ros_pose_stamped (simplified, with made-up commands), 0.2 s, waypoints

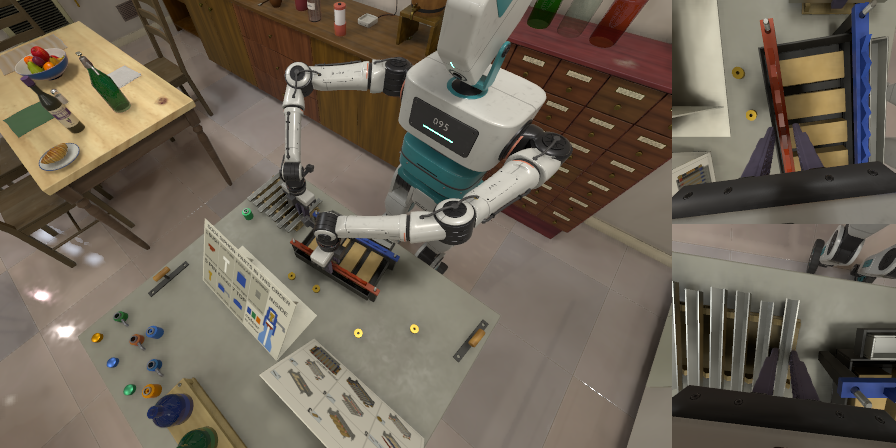R 468 -293 31, 0 0 -100, -10 99 0, 21. L 550 -23 108, 0 0 -100, -97 -24 0, 33. Base. Camera 755 276 986, -31 -40 -86, -73 68 -5
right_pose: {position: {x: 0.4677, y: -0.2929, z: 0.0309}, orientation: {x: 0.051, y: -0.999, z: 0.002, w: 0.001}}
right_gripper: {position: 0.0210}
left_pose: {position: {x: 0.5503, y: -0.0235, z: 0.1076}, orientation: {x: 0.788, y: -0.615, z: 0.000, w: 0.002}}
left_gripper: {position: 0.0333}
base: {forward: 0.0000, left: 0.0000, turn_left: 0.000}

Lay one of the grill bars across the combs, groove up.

right_pose: {position: {x: 0.4677, y: -0.2929, z: 0.0429}, orientation: {x: 0.051, y: -0.999, z: 0.001, w: 0.000}}
right_gripper: {position: 0.0002}
left_pose: {position: {x: 0.5503, y: -0.0235, z: 0.1185}, orientation: {x: 0.789, y: -0.615, z: 0.000, w: 0.001}}
